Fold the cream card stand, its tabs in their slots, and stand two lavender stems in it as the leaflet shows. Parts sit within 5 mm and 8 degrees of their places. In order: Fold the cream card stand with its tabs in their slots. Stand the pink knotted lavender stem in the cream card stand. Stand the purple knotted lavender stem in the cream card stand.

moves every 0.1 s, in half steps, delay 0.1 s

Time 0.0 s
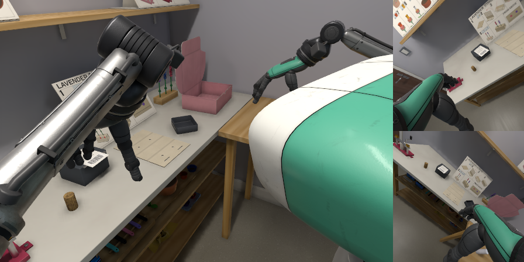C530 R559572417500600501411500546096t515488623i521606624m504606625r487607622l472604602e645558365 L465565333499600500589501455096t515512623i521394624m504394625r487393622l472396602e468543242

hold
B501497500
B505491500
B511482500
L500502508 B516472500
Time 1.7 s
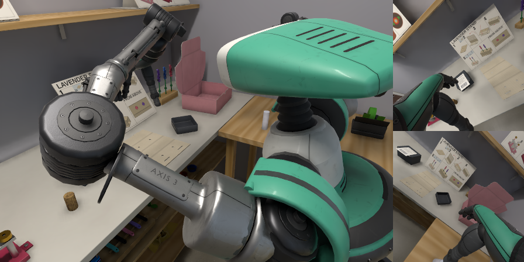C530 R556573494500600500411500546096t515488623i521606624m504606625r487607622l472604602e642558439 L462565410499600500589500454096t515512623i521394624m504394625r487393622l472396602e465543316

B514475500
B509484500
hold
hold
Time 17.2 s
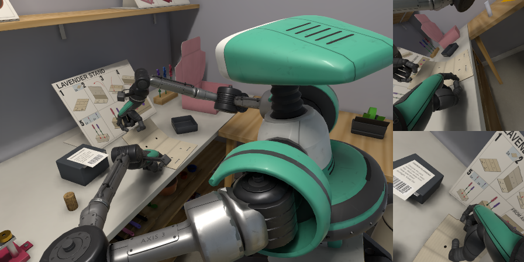C530 R439618459519598490412521541028t516517607i516577608m506543574r490541566l479539560e529594473 L463640420503599516482516403000t532422594i529391621m506460564r490463559l478463555e458593305

R492526502i501494499
R486538506 Li495521505
R482546508
R482552506i500495499
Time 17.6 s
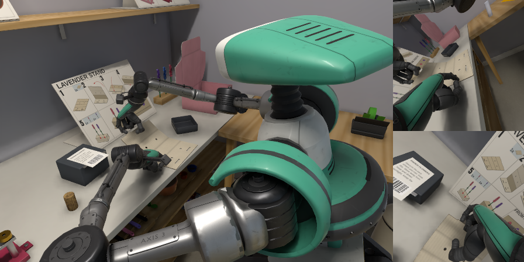C530 R437621460519598490412522541028t516517607i516576608m506543574r490541566l479539560e529595472 L463640420503599516482516403000t532422594i529391621m506460564r490463559l478463555e458593305

R484552506 Li495521505
R484540506
R482520508 Li495520505
R486490506
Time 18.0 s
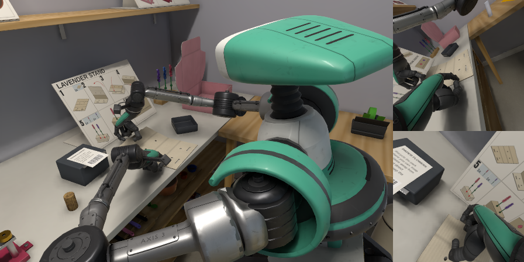C530 R433630461520597490412522541028t516517607i516576608m506543574r490541566l479539560e527598470 L463640420503599516482516403000t532422594i529391621m506460564r490463559l478463555e458593305

R492466502i500501500
R500460500i499504500
R504468500i499505500
R502484502
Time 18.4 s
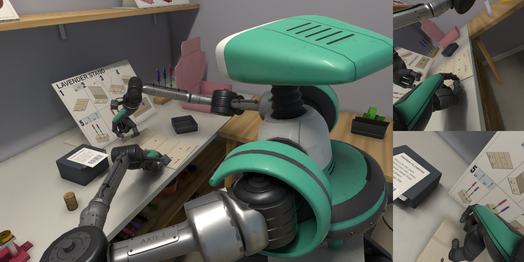C530 R432625461520597490412522541027t516517607i516574607m506543574r490541566l479539560e525595469 L463640420503599516482516403000t532422594i529390621m506460564r490463559l478463555e458593305

R498496502
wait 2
R498504500
hold
Rt500499501i500501503m500500501
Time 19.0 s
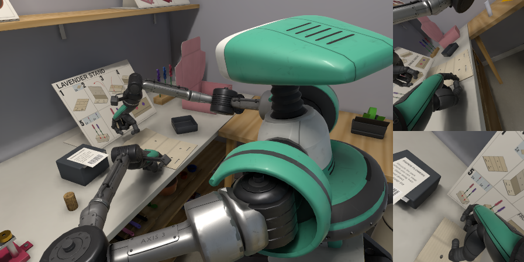C530 R432623461520597490412522541028t516517607i516577607m506543574r490541566l479539560e525594469 L463640420503599516482516403000t532422594i528391621m506460564r490463559l478463555e458593305

Rt501495508i500507511m499501512
R498502502t502487515i502517516m499511532
Rt498478515i505523513m499539546 Li495519505
Rt498478508i507518506m501559536
